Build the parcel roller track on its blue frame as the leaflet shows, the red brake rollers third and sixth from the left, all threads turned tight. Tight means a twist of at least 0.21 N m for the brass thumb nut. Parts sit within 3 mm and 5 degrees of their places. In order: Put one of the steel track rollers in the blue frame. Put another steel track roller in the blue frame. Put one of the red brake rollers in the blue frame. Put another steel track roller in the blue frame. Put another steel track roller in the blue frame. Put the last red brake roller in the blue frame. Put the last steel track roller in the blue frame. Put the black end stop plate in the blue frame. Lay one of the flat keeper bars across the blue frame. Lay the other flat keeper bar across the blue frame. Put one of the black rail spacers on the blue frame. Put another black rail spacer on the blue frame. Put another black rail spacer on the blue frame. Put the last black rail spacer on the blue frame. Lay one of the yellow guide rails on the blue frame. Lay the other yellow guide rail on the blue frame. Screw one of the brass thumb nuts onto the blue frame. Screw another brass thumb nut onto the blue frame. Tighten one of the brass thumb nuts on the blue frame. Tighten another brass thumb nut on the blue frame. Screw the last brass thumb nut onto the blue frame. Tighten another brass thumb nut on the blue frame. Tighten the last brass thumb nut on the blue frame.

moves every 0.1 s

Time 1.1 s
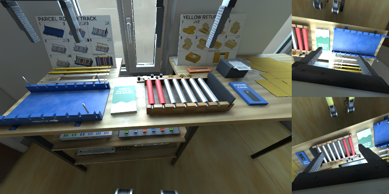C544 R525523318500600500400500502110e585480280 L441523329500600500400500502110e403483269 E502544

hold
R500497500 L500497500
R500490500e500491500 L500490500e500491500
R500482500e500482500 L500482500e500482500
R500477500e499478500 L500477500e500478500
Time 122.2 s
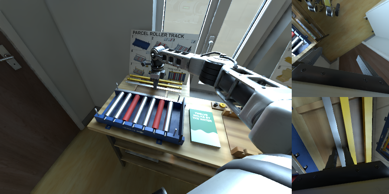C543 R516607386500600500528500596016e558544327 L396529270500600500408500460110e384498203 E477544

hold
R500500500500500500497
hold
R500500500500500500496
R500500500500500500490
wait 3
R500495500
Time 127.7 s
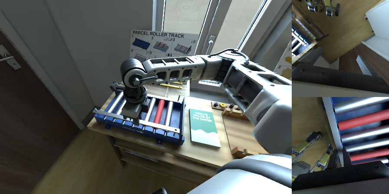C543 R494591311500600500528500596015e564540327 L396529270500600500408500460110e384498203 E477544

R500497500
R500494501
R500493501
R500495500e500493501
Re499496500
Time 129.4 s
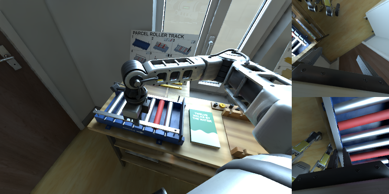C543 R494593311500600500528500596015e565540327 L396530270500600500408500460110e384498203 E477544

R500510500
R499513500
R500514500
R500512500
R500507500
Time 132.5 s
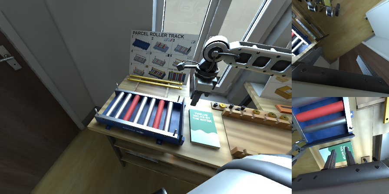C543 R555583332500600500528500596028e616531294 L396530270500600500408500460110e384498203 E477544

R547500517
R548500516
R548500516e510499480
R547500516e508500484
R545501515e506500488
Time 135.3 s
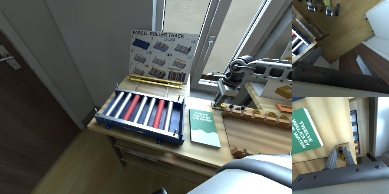C543 R595605348500600500528500596025e621530284 L396529270500600500408500460110e384498203 E477544

R500507500
R500504500
hold
hold
R500500500500500500475
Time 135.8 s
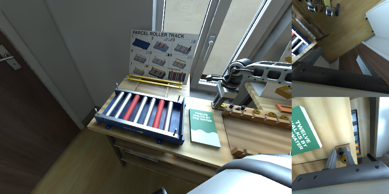C543 R595607348500600500528500596025e621531285 L396529270500600500408500460110e384498203 E477544

hold
hold
hold
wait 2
R500496500
R500491500
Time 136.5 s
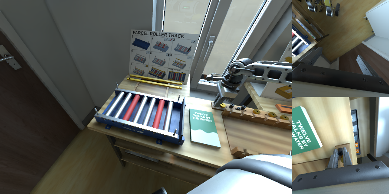C543 R595606348500600500528500596015e621530284 L396529270500600500408500460110e384498203 E477544

R500482500
R499474501
R500466500
R500460500
R500458500
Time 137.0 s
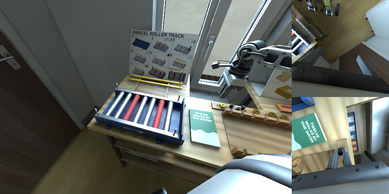C543 R594588349500600500528500596015e622529282 L396529270500600500408500460110e384498203 E477544

R500462500
R500473500
R500484500
hold
R500499500
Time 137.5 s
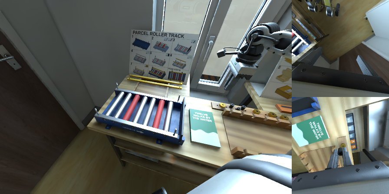C543 R595578348500600500528500596015e622529282 L396529270500600500408500460110e384498203 E477544

R500500500
hold
B500500499
B500500490
B500500473
L501500501 B500500456
R502500500 B500500445
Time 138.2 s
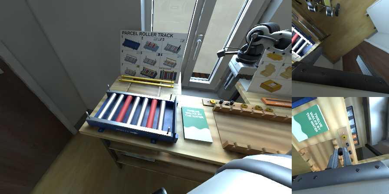C543 R595578348500600500528500596015e621529284 L396529270500600500408500460110e385498200 E477544

R501500499 B500500441
B500500445
B500500456
B500500473
R499500501 B500500490
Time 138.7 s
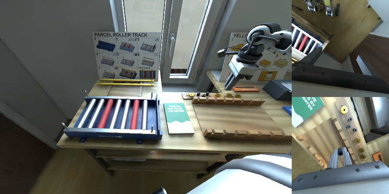C543 R595578348500600500528500596015e622529282 L396529270500600500408500460110e384498202 E477544

L499500499
hold
hold
hold
hold
R493500497
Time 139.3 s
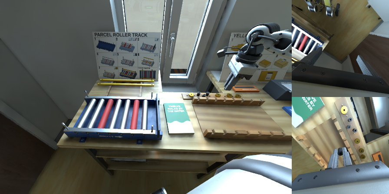C543 R595578348500600500528500596015e622529282 L396529270500600500408500460110e384498203 E477544

R484500494500499500500
R471501490500497500500
R459501486500496500500
R453501483500496500500
R451501482499496500500
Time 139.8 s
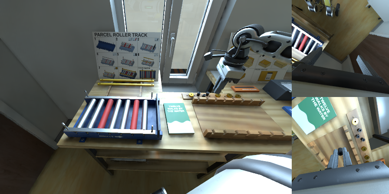C543 R577578342501600501523499597015e621529285 L396529270500600500408500460110e384498203 E477544

R450502482499496501500
R450502482500496501500
R450501482500496500500
R450501482500496500500
R450501483500496501500e476505532
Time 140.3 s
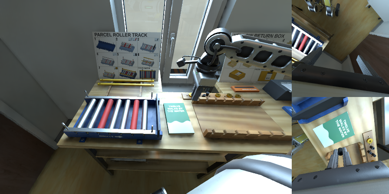C543 R550579332501600500515499599015e613532298 L396529270500600500408500460110e384498203 E477544

R450501483499496501500e473502533
R450501482499496500500e468505534
R451502481500496500500e463506533
R454502477500496501500
R459501472500496501500
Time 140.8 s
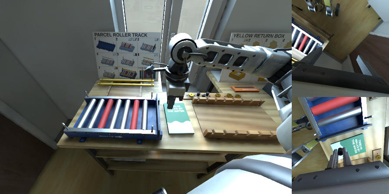C543 R523579321500600500508500600015e594535316 L396529270500600500408500460110e384498203 E477544

R466502467500496500500
R473504465500497500500
R480506471500498500500
R486508480500498501500
R492507489
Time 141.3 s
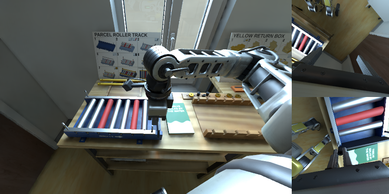C543 R509582305500600501502499600015e578538324 L396529270500600500408500460110e384498203 E477544

R497505496
R499503500
hold
R500500500
hold
R500500500
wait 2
R500501500
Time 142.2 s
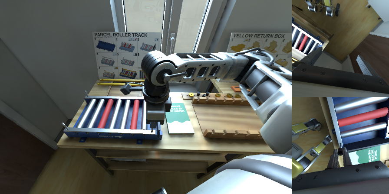C543 R509584304500600500502500600015e577539324 L396529270500600500408500460110e384498203 E477544

R499502500
R499504501
R499506501
R500508500
R500509500
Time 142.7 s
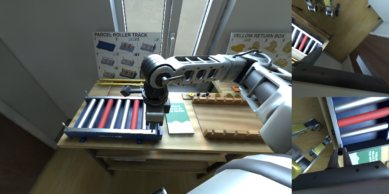C543 R508586304500600500502500600015e577540324 L396529270500600500408500460110e384498203 E477544

R500509500
R500507500
R500504500
R500504500
hold
R500505500
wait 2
R500503500
R500502500
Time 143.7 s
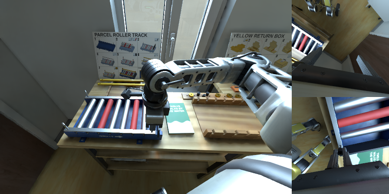C543 R508588304500600500502500600015e577541324 L396529270500600500408500460110e384498203 E477544

R500500500
R501498500
hold
R500500500
R499503500
R500504500
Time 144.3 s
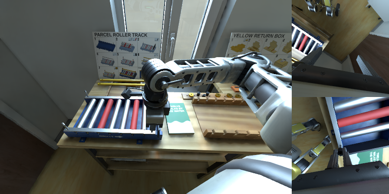C543 R508589304500600500502500600015e577541323 L396529270500600500408500460110e384498203 E477544

R500503500
R500502500
hold
hold
hold
R500503500
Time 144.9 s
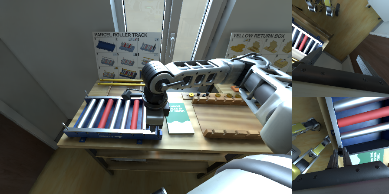C543 R508590304500600500502500600015e578542323 L396529270500600500408500460110e384498203 E477544

R500505500
R500508500
R500511500
R500512500
R500511500
